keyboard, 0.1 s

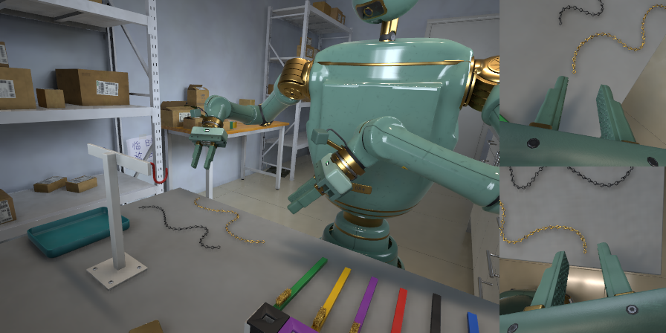R -140 232 824, -17 79 -59, -94 5 34, 33. L 106 230 550, -68 72 16, 16 -7 98, 33. Camera 1085, 1 27 96, 100 -4 0

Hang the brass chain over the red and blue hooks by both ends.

R> d2 f11 s3 i2 e1 L> a10 f13 w5 k1 q3 l2
